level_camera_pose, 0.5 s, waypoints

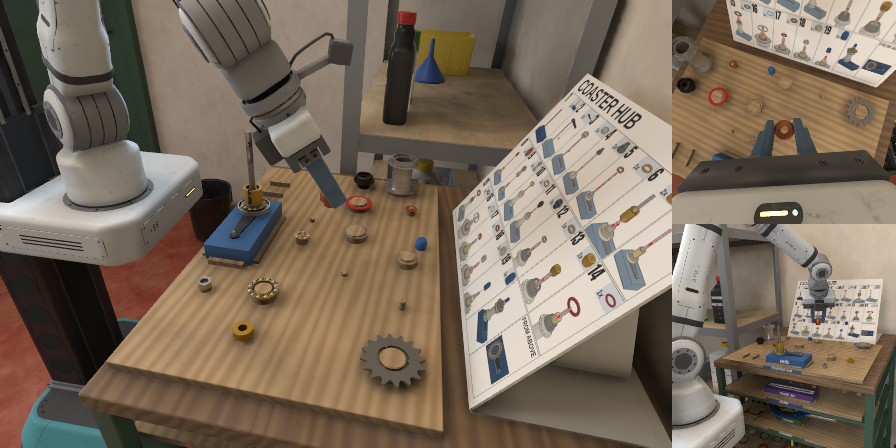R 4 239 471, 49 86 12, 25 0 -97, 27. Camera 1241, 2 52 85, 100 -4 0
R501560368549586512525500403027

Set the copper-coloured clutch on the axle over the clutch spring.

R470544397544587524548500412019
